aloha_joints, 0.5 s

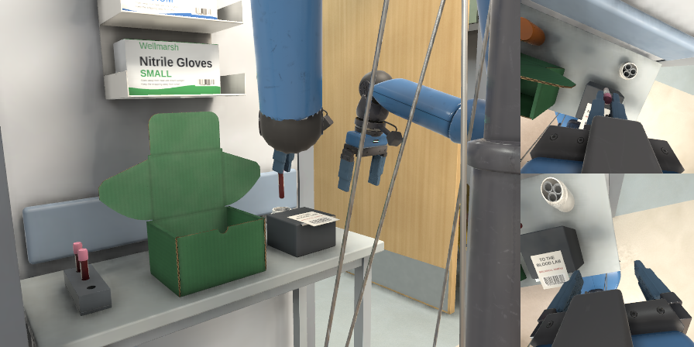R joints 1 -20 128 0 -97 -1, 352 -221 140, 21 0 -98, 0 -100 0, 94. L joints -42 15 99 -12 -103 50, 460 -73 183, 27 2 -96, 18 -98 3, 15. Torso joints 781. Base. Camera -328 538 333, 81 -56 -16, -57 -82 -3
[-0.741, 0.259, 1.726, -0.204, -1.791, 0.866, 0.16, 0.022, -0.341, 2.241, 0.003, -1.690, -0.023, 1.00, 0.781, 0.000, 0.000, 0.000]

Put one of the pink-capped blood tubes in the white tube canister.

[-0.740, 0.515, 1.232, -0.194, -1.568, 0.817, 0.00, 0.021, -0.342, 2.242, 0.003, -1.690, -0.022, 1.00, 0.781, 0.000, 0.000, 0.000]
